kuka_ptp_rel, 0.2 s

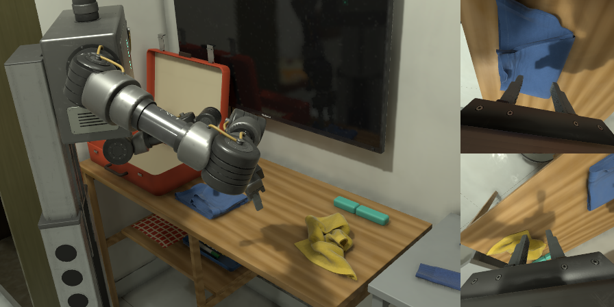R joints 64 40 -88 121 -67 -34 143, 437 -171 933, 23 25 -94, -31 93 17, 35. L joints -8 -9 -5 116 -17 -106 -37, 359 147 844, 5 -9 -99, 84 54 0, 56. Torso joints 867. Base. Camera 261 -1461 1727, 8 89 -44, 99 -12 -7

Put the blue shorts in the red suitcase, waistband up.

R: PTP_REL {A1 0.02, A2 -0.05, A3 -0.01, A4 -0.02, A5 -0.03, A6 0.00, A7 0.04}
L: PTP_REL {A1 3.00, A2 0.16, A3 1.61, A4 -3.84, A5 0.53, A6 -1.89, A7 -1.45}
